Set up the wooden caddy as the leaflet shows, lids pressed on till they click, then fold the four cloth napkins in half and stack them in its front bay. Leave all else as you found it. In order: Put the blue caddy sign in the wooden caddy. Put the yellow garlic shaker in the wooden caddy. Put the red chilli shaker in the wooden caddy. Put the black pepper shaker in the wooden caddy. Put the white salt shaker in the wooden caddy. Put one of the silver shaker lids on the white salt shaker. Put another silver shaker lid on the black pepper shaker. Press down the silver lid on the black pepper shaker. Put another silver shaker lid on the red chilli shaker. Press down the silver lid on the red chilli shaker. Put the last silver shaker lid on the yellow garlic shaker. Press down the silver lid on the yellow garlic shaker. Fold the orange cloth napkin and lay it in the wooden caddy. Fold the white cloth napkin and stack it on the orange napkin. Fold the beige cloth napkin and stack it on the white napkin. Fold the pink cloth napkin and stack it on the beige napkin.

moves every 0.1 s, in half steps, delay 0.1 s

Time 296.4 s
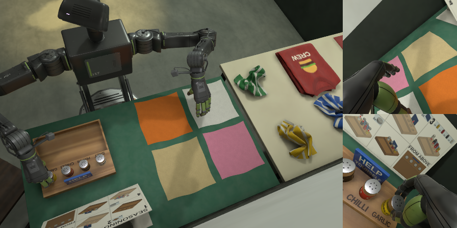C563 R398780313500600500544500410030t515523624i524569625m507568625r490543556l478542551e329741383 L554754390500600501464499593096t515512623i521394624m504394625r487393622l472396602e572738476

Rt502526492i498485496
R501502502
R501502502
R500504500
hold
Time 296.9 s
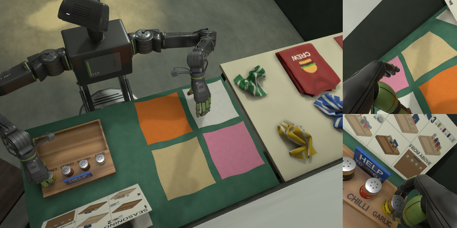C563 R398781313500600500544500410030t515523624i525569625m507568625r490543556l478542551e329741383 L554754390500600501464499593096t515512623i521394624m504394625r487393622l472396602e572738476

R500502500
R501502502
R499504503
hold
R498504501
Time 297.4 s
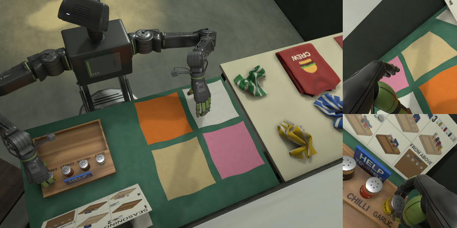C563 R398782313500600500544500410030t515523624i525569625m507568625r490543556l478542551e329741383 L554754390500600500464500593096t515512623i521394624m504394625r487393622l472396602e572738476

hold
R500498500
hold
hold
hold
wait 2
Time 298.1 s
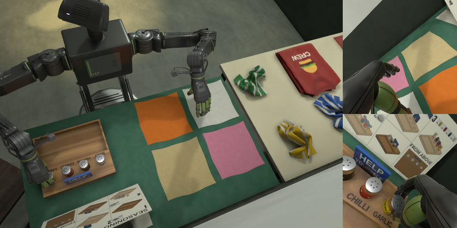C563 R398782313500600500544500410030t515523624i525569625m507568625r490543556l478542551e329741383 L554754390500600501464499593096t515512623i521394624m504394625r487393622l472396602e572738476

R499500503t502518495i498490497m500492497
Rt501505499i499497499m500498499
Rt500499500i500501500m500501500
Rt500497500i500503500m500503500
Rt500495500i500505500m500506500
Rt500493500i500508500m500509500r500498503l500499501
Rt500496500i500505500m500506500r500498506l501498505
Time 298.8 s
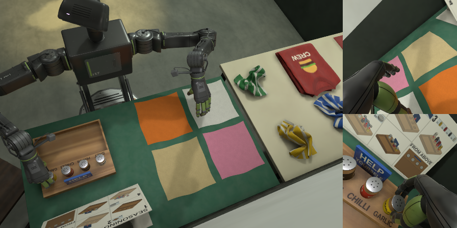C563 R398782313500600500544500410040t515518624i524574625m507573625r490543556l478542551e329741383 L554754390500600501464499593096t515512623i521394624m504394625r487393622l472396602e572738476

Rr500499504l500498504
Rt500501500i499500500r500500502l500500504
Rm500499500r500500502l500499504
Rl501499504
Rr500500502
